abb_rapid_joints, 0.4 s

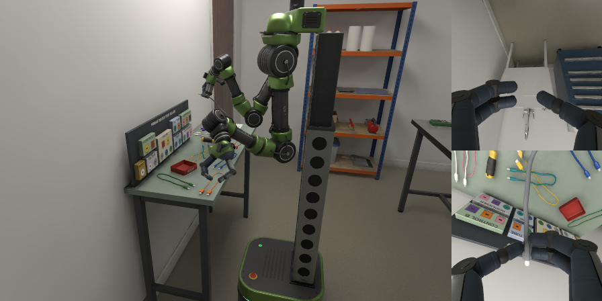R joints -14 19 138 -40 -112 -130, 524 -173 1204, 39 12 -91, -52 85 -12, 6, tips 0 -12 127, 12 11 130, -12 11 130. L joints 36 -13 137 -59 -115 -65, 251 519 1051, 13 59 -80, -98 20 -1, 26, tips 0 22 130, 12 -21 131, -12 -21 131. Torso joints 703. Base. Camera -31 1407 1544, 24 -90 -37, -97 -26 0
T_ROB_R: MoveAbsJ [-14.1,18.7,137.8,-39.7,-111.6,-130.5], vmax, fine, tool0;
T_ROB_R: g_MoveTo 5.9;
T_ROB_R: Set_thumb [0.0,-12.0,127.5];
T_ROB_R: Set_index [11.5,10.5,129.7];
T_ROB_R: Set_middle [-11.5,11.3,130.2];
T_ROB_L: MoveAbsJ [36.0,-12.8,136.8,-59.2,-114.7,-64.8], vmax, fine, tool0;
T_ROB_L: g_MoveTo 25.9;
T_ROB_L: Set_thumb [0.0,22.1,129.6];
T_ROB_L: Set_index [11.5,-21.0,131.1];
T_ROB_L: Set_middle [-11.5,-21.0,131.1];
Set_torso [702.5];
Set_base [0.0,0.0,0.0];

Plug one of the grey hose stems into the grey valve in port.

T_ROB_R: MoveAbsJ [-15.9,35.3,134.4,-43.1,-110.8,-134.3], vmax, fine, tool0;
T_ROB_R: g_MoveTo 0.0;
T_ROB_R: Set_thumb [0.0,-1.7,120.7];
T_ROB_R: Set_index [11.5,2.3,124.8];
T_ROB_R: Set_middle [-11.5,1.0,124.6];
T_ROB_L: MoveAbsJ [36.1,-12.9,136.9,-59.1,-114.6,-64.9], vmax, fine, tool0;
T_ROB_L: g_MoveTo 26.1;
T_ROB_L: Set_thumb [0.0,21.7,129.6];
T_ROB_L: Set_index [11.5,-21.2,131.2];
T_ROB_L: Set_middle [-11.5,-21.2,131.2];
Set_base [-0.1,0.1,0.0];
